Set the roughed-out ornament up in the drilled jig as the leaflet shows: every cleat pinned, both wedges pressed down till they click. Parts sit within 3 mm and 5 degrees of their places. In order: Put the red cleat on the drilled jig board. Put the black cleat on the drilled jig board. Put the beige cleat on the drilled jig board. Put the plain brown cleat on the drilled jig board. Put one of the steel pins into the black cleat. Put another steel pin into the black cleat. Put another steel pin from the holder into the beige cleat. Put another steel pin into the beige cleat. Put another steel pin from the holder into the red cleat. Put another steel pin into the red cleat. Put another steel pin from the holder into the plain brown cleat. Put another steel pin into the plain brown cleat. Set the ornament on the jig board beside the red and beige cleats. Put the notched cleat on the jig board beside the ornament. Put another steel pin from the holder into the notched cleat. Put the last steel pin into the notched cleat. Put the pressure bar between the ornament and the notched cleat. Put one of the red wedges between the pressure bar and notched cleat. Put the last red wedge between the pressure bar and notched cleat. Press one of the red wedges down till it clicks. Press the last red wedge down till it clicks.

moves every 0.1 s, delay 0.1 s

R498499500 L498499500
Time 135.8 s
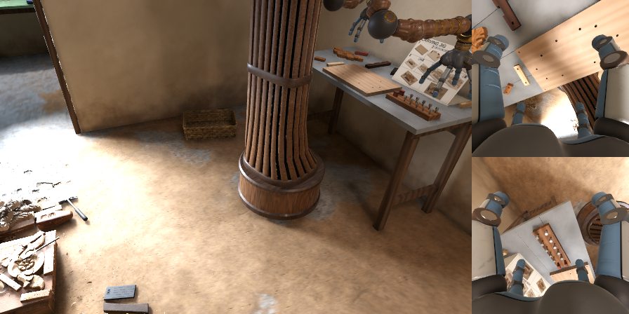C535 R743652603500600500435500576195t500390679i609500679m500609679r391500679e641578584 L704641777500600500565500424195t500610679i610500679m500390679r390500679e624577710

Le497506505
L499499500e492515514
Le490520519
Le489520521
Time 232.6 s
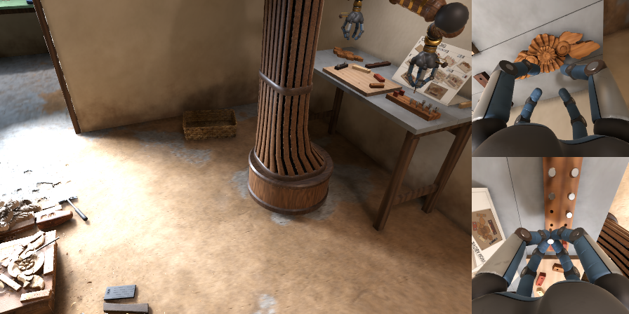C535 R744672665501600500408500538011t500486679i515500679m500516679r484500678e700569573 L716667875500600500426500567062t500541679i541500679m500459679r459500678e611590875

R483500549
R483500549
R483500548
R482500548
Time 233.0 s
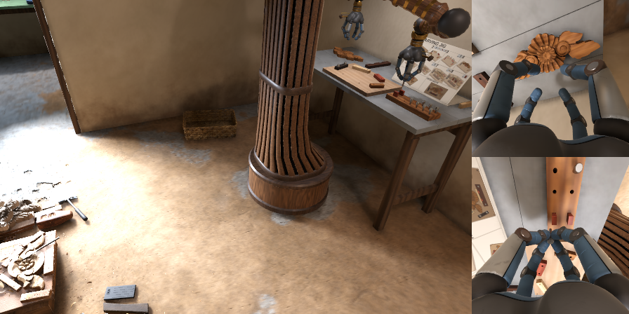C535 R737672687500600500408500539011t500486679i515500679m500516679r484500678e712576586 L716667876500600500426500567062t500541679i541500679m500459679r459500678e611590875

R482501549
R483501549
R483501548
R483501548
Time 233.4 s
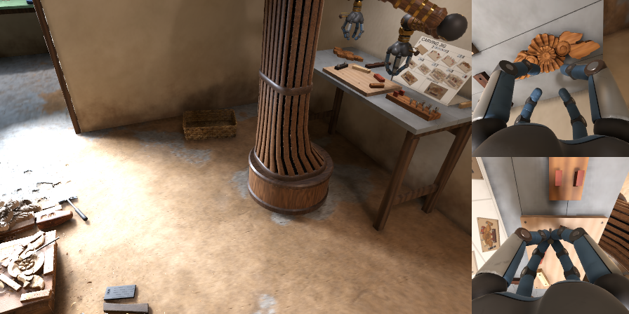C535 R729672709500600500408500538011t500486679i515500679m500516679r484500678e723584604 L716667876500600500426500567062t500541679i541500679m500459679r459500678e611590875

R483500548
R483500548
R483501548
R483501548
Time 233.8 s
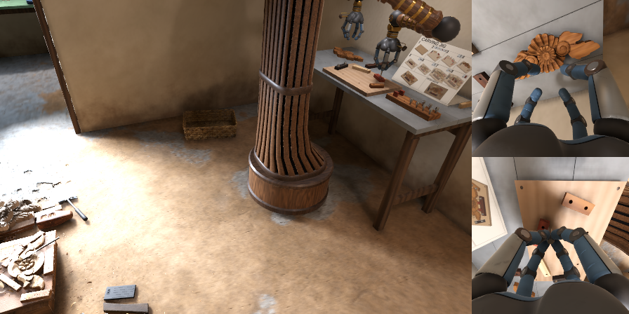C535 R722673731500600500408500538011t500486679i515500679m500516679r484500678e731592625 L716667876500600500426500567062t500541679i541500679m500459679r459500678e611590875

R483500548
R483500548
R483501547e504505552
R483501547
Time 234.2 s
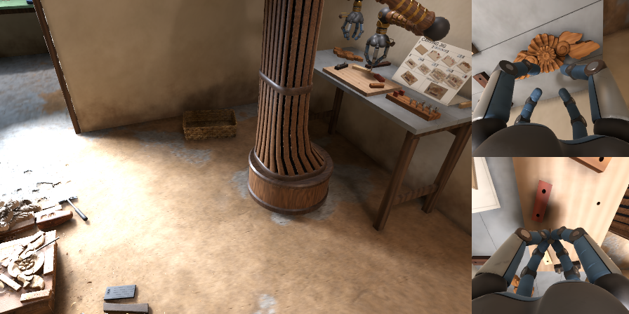C535 R714674756500600499408500538011t500486679i515500679m500516679r484500678e735597654 L716667876500600500426500567062t500541679i541500679m500459679r459500678e611590875

R484500547
R484500547
R484501544
R485502540
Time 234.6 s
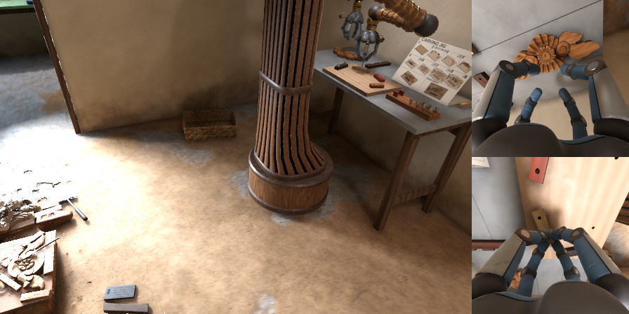C535 R708674775500600499408500538011t500486679i515500679m500516679r484500678e734599672 L716667876500600500426500567062t500541679i541500679m500459679r459500678e611590875

R490504529e495499531
R494505517
R498502507
R499500501
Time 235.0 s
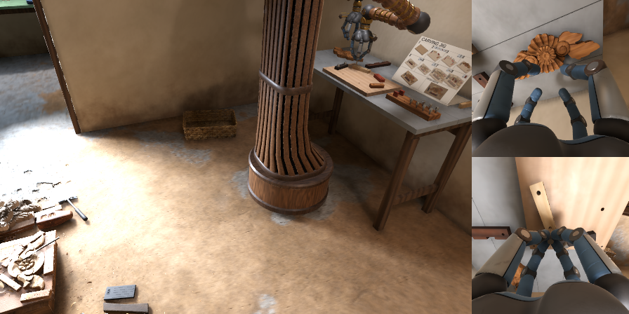C535 R703676787500600499408500538011t500486679i515500679m500516679r484500678e732599686 L716667876500600500426500567062t500541679i541500679m500459679r459500678e611590875

hold
hold
hold
hold
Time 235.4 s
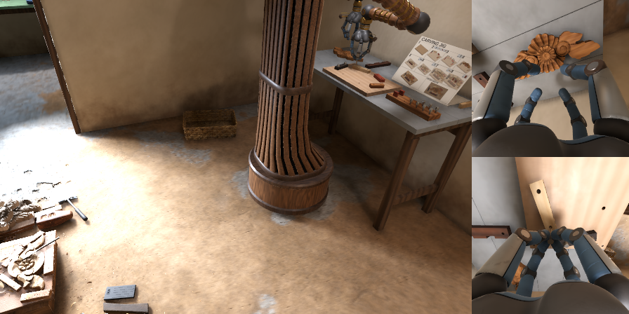C535 R703676787500600500408500538011t500486679i515500679m500516679r484500678e732599687 L716667876500600500426500567062t500541679i541500679m500459679r459500678e611590875

R500499498
R501499497
hold
hold
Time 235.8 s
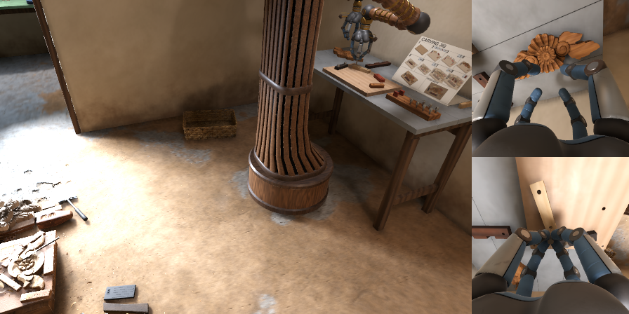C535 R704676787500600500408500538011t500486679i515500679m500516679r484500678e732599686 L716667876500600500426500567062t500541679i541500679m500459679r459500678e611590875

hold
R499505499
R498511499
R498515499
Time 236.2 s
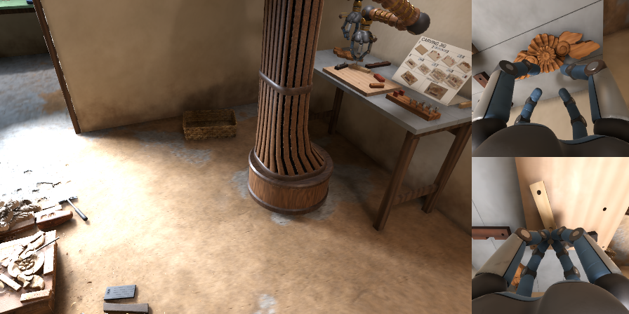C535 R704678787500600500408500538011t500486679i515500679m500516679r484500678e731600686 L716667876500600500426500567062t500541679i541500679m500459679r459500678e611590875

R499517499
R500517498
R500514498
R500508499
